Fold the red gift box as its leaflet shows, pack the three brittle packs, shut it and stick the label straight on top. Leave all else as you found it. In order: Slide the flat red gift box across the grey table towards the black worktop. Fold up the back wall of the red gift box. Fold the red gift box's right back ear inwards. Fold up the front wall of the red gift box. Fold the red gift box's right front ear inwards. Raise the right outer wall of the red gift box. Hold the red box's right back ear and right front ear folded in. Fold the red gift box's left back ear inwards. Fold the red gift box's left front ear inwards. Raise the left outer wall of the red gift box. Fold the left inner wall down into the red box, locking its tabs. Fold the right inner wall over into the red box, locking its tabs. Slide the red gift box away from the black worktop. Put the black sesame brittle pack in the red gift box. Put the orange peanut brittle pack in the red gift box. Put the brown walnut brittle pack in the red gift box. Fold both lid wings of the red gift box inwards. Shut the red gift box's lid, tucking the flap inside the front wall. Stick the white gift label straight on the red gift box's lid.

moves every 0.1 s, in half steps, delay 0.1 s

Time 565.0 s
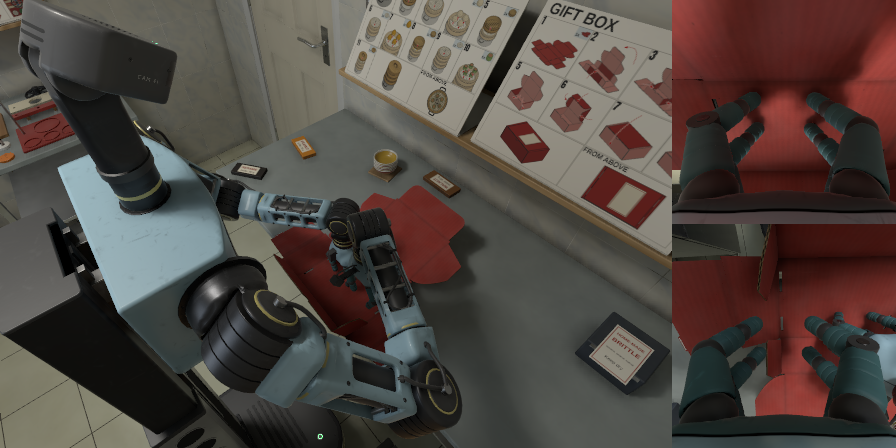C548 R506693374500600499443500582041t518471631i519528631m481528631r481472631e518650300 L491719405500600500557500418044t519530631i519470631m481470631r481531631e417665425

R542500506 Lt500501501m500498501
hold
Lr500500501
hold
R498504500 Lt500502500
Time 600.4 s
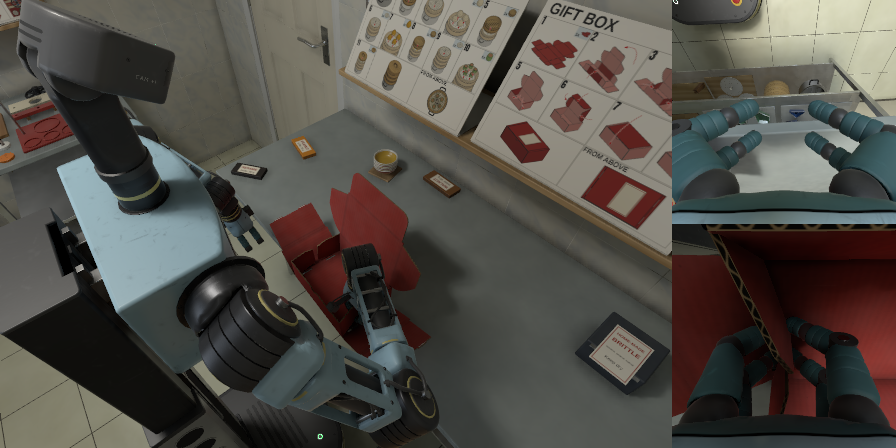C548 R499719374500600500443500582000t518494630i519509630m481506630r481492630e511657299 L421716437511599512444496582043t519529614i519470615m481469616r481530615e353622452

L555488587468500506500t500496497i500506496m500504496r500494496
L576494571472500492500t500495498i500507497m500506497r500493497
L589500559477500483500t500499498i500501497m500502496r500499497
L589500551481500481500t500500499i500500499m500500499r500500499
L564500536489500485500t500498498i500503498m500503497r500498498
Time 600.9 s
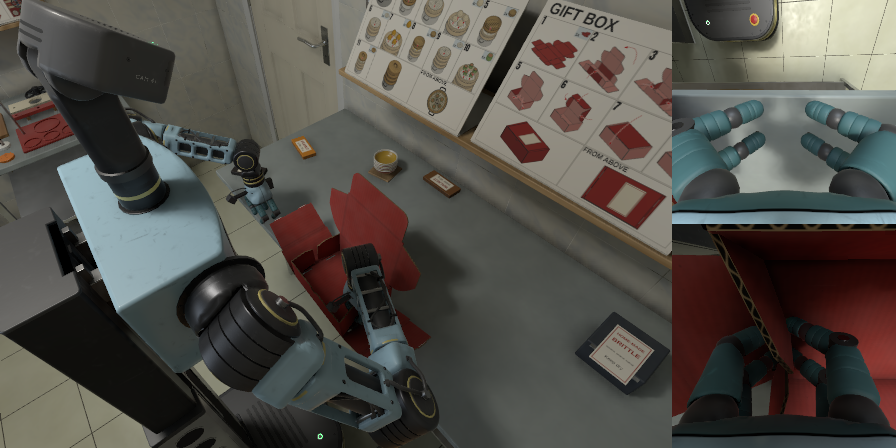C548 R499719374500600500443500582000t518494630i519509630m481506630r481492630e511657299 L432714455505599487443513581035t519526612i519475612m481474613r481525612e359632452

Lt500500499i500500499m500500499r500500499
Lt500501500i500499500r500502500
hold
hold
L515512481i500499500
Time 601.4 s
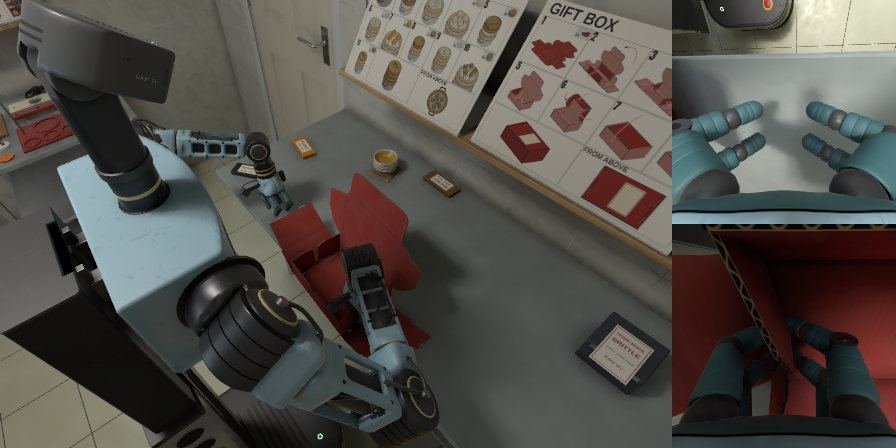C548 R499719374500600500443500582000t518494630i519509630m481506630r481492630e511657299 L440714459512598482445521581036t519526611i519474611m481474612r481526611e363638451

L530522464
L539526448498500498500
L539520444496500496500
L537500446490500491500
L537480448483500489500
